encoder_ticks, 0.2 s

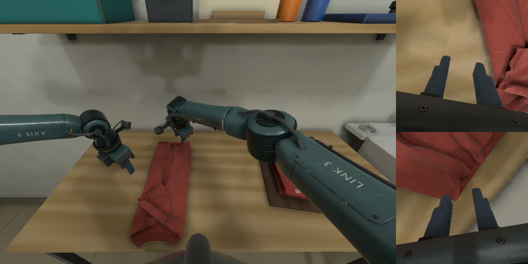R joints 86 -13 -105 36 -96 61 -84, 638 82 882, 38 8 -92, 62 72 32, 29. L joints 105 55 -120 108 -90 63 21, 460 253 887, 12 -7 -99, -50 -86 0, 33. Torso joints 377. Base. Head 0 38. Camera 116 0 1318, 79 0 -62, 0 -100 0
3032,1900,849,2454,959,2740,1097,29,3245,2672,677,3275,1026,2763,2287,33,377,0,0,2048,2049,2480

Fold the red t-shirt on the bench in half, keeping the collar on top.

3024,1909,862,2447,967,2733,1173,29,3245,2686,671,3244,1047,2728,2237,33,378,0,0,2048,2049,2480
